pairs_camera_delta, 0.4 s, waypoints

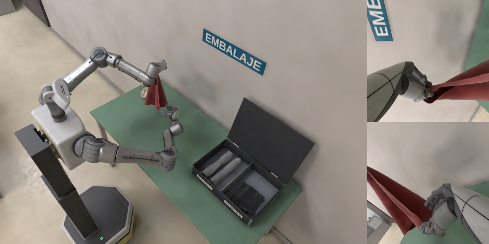R -134 -93 1934, -77 -32 55, 62 -57 54, 44, tips 14 21 134, 25 81 135, 7 81 135, -11 81 131. L -184 -363 1809, -49 -12 86, -81 42 -40, 0, tips 18 -47 135, 26 -57 137, 6 -53 135, -11 -52 132. Base. Camera 1603, 2 -67 -75

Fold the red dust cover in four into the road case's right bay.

R: position x=-2 y=-1 z=+3 rotation rx=-0.1 ry=+0.0 rz=+0.0 grip=+1 thumb thumb_x=+0 thumb_y=+0 thumb_z=+0 | L: position x=+0 y=+0 z=+1 rotation rx=-0.1 ry=+0.0 rz=-0.1 thumb thumb_x=+3 thumb_y=-30 thumb_z=-14 index index_x=-5 index_y=+21 index_z=-9 middle middle_x=+0 middle_y=+8 middle_z=-4 ring ring_x=+0 ring_y=-1 ring_z=+0 | base forward=+0 left=+0 turn_left=+0.0
